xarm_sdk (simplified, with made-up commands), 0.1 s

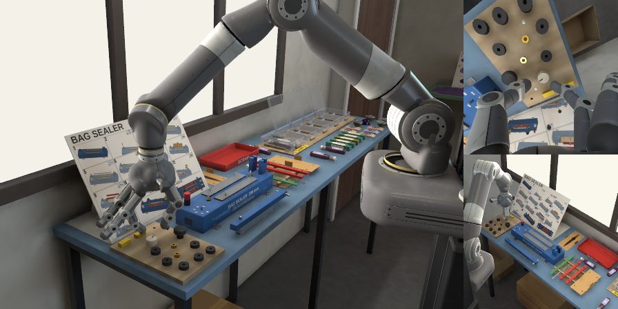R 654 157 56, 1 1 -100, 74 67 1, 36, tips 0 -31 176, 30 122 159, 0 29 178, -30 122 159. Base. Camera 196 1032 595, 27 -90 -34, -96 -29 3
arm.set_servo_cartesian([654.3, 156.9, 55.8, 179.2, -0.3, 132.1])
arm.set_gripper_position(203)
arm.move_thumb(0.0, -30.8, 176.0)
arm.move_index(30.3, 122.1, 159.3)
arm.move_middle(0.0, 28.8, 178.3)
arm.move_ring(-30.3, 122.2, 159.2)
base.move(0.0, 0.0, 0.0)

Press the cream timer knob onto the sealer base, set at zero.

arm.set_servo_cartesian([658.1, 162.8, 48.8, 178.8, 0.1, 134.4])
arm.move_thumb(0.0, -31.0, 176.0)
arm.move_index(30.3, 125.1, 156.5)
arm.move_middle(0.0, 28.9, 178.2)
arm.move_ring(-30.3, 125.1, 156.5)
